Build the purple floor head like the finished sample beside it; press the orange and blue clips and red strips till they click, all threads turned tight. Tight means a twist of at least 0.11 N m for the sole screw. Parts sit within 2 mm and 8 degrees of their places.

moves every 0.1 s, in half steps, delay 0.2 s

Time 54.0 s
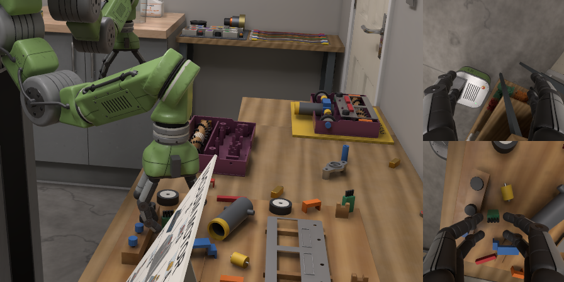C520 R488611475500600500597500524033t518476647i518524647m482525646r482475646e429571519 L436608708500600500595500531126t518574647i518426647m482426647r482574647e426561633

Rt500511500i500488500m500489500r500512500
Rt500504498i500494498m500495498r500506498
Rt500516491i500475487m500479489r500521488
R500498498t500528483i500459473m500465477r500535476
R500476498t500534479i500454466m500463472r500537472
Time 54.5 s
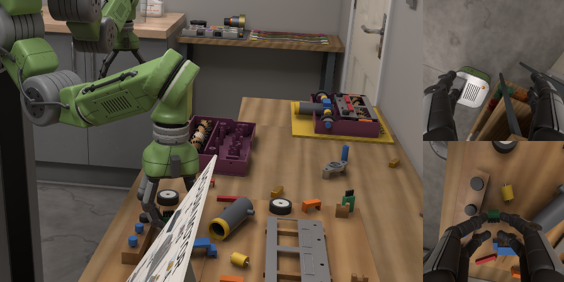C520 R488611475500600500597500524017t518484646i518517647m482510644r482491644e428571519 L436608708500600500595500531126t518574647i518426647m482426647r482574647e426561633

R500452500t500534479m500467476r500532476
R498440502t500535478i500453466m500466475r500533475
R503440510500502502500r500533476
R524456537498506504500t500534479
R546474570498512508500
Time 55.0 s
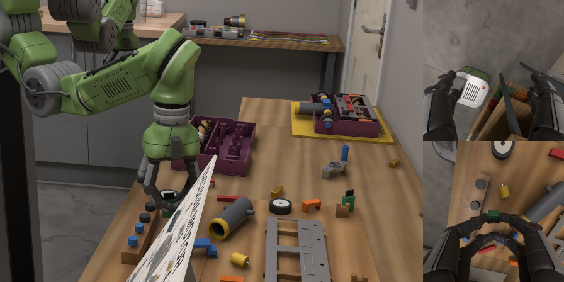C520 R488600476500600500597500523015t518485645i518516646m482505641r482496641e430564518 L436608708500600500595500531126t518574647i518426647m482426647r482574647e426561633

R557488593499516510500
R560494605496518508500
R554496615494518508500
R544496620492518508500e523468527 Le500502500
R533496622490518505500e522474529 Le500504500
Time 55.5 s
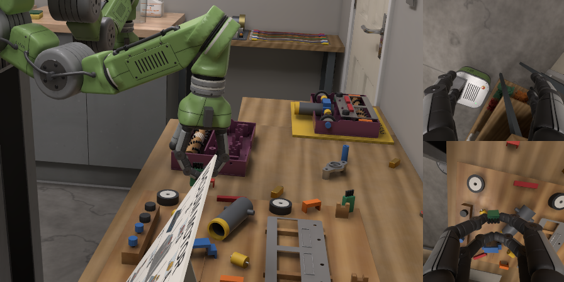C520 R502596500491600497599509509015t518485645i518516646m482505641r482496641e437556522 L436608708500600500595500531126t518574647i518426647m482426647r482574647e426561633

R523496623490516503500
R512500622490516503500
R506502618490516501500
R496504612490516499500
R490508605490514499500
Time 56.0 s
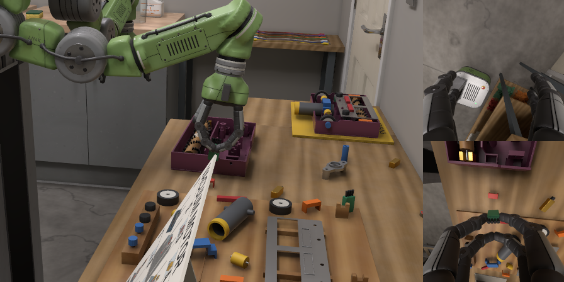C520 R508596533486598487599513492015t518485645i518516646m482505641r482496641e442551531 L436608708500600500595500531126t518574647i518426647m482426647r482574647e426561633

R489508585492510498500
R489506563494508498500
R494504534
R497500510
hold
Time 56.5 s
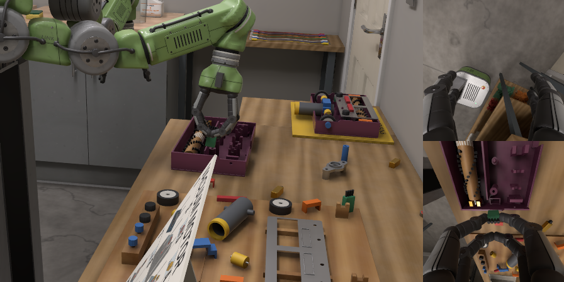C520 R505597553486597480598511483015t518485645i518516646m482505641r482496641e444550538 L436608708500600500595500531126t518574647i518426647m482426647r482574647e426561633

hold
hold
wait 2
R498500496
hold
hold
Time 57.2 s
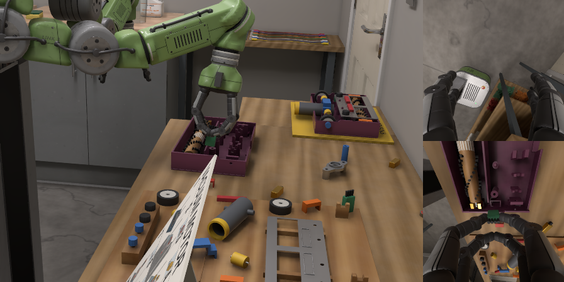C520 R505597553486597481598511483015t518485645i518516646m482505641r482496641e443550538 L436608708500600500595500531126t518574647i518426647m482426647r482574647e426561633

hold
R498520498504502496500e492516496
R496538498508502492500e481536491 Le500494500
R496536498508500494500
R496522498504500496500
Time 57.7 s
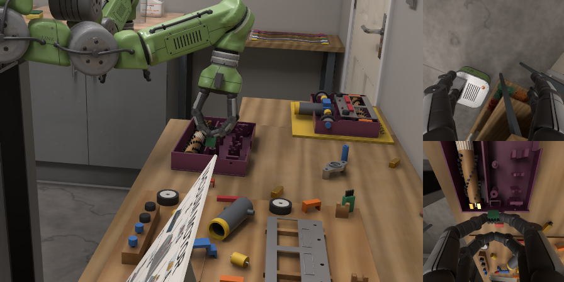C520 R505601553487598483598510482015t518485645i518516646m482505641r482496641e441554537 L436608708500600500595500531126t518574647i518426647m482426647r482574647e426561633

R498516500
R498514500
R498510500
R498508498
R500502498
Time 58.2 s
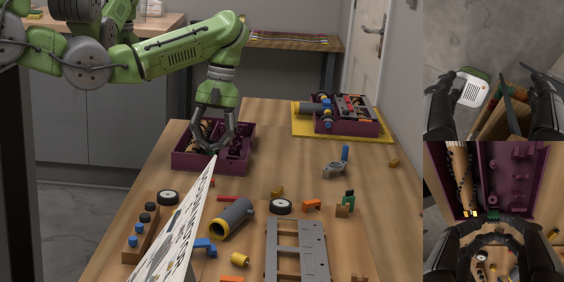C520 R505606553490598485598508482015t518485645i518516646m482505641r482496641e440558536 L436608708500600500595500531126t518574647i518426647m482426647r482574647e426561633

R500500498
R500500500
R502500502
hold
hold
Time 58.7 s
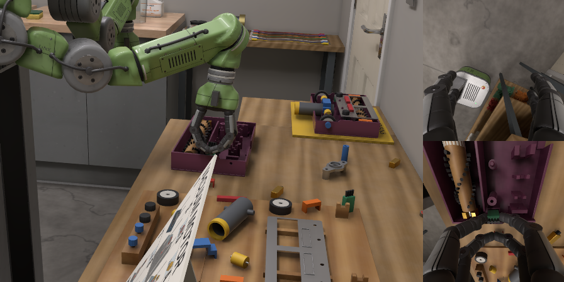C520 R505607553490598485598508482015t518485645i518516646m482505641r482496641e441558536 L436608708500600500595500531126t518574647i518426647m482426647r482574647e426561633

R500502498502500498500
R498504496506500496500
R496506494510500491500
R494508492513498489500
R491508490517498487500
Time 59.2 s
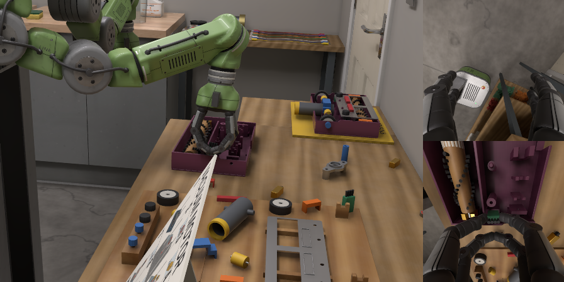C520 R506608553492599488598506483015t518485645i518516646m482505641r482496641e439561535 L436608708500600500595500531126t518574647i518426647m482426647r482574647e426561633

R491508490517500487500
R494512494510500491500
R498516498i499453465r500533475
R498512500
hold
